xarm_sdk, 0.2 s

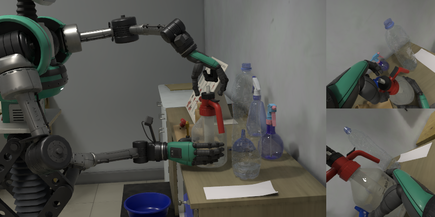R 567 -75 932, 87 49 0, 49 -87 1, 96, tips 15 -15 121, 21 108 122, 4 108 123, -13 107 122, -27 103 103. L 573 -71 1099, 1 -1 -100, -100 9 -1, 56, tips 15 -11 124, 23 -82 126, 6 -82 125, -10 -40 66, -21 -39 59. Base. Camera 363 -1371 1331, 5 98 -21, 100 -6 -5
right.set_servo_cartesian([567.4, -75.0, 932.5, 104.2, -89.2, 105.4])
right.set_gripper_position(850)
right.move_thumb(14.8, -14.9, 120.6)
right.move_index(21.1, 108.3, 122.0)
right.move_middle(4.4, 107.5, 123.4)
right.move_ring(-12.9, 106.7, 122.1)
right.move_little(-27.3, 103.4, 102.6)
left.set_servo_cartesian([573.2, -71.3, 1099.1, -179.6, -0.5, -95.0])
left.set_gripper_position(495)
left.move_thumb(14.9, -11.3, 124.4)
left.move_index(23.5, -82.3, 125.6)
left.move_middle(6.4, -82.1, 125.1)
left.move_ring(-9.7, -40.2, 65.6)
left.move_little(-21.2, -39.2, 59.2)
base.move(0.0, 0.0, 0.0)

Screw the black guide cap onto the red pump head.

right.set_servo_cartesian([567.0, -75.6, 932.5, 100.1, -89.3, 109.4])
right.set_gripper_position(826)
right.move_thumb(12.8, -3.0, 122.6)
right.move_index(21.1, 98.4, 124.9)
right.move_middle(4.6, 104.6, 123.7)
right.move_ring(-13.2, 100.8, 123.2)
right.move_little(-28.2, 103.4, 102.6)
left.set_servo_cartesian([570.3, -72.2, 1097.7, -180.0, 0.0, -74.9])
left.set_gripper_position(501)
left.move_thumb(14.3, -11.5, 124.4)
left.move_index(23.5, -82.2, 125.7)
left.move_middle(6.3, -81.5, 125.2)
left.move_ring(-9.8, -40.5, 65.2)
left.move_little(-21.0, -39.3, 59.2)
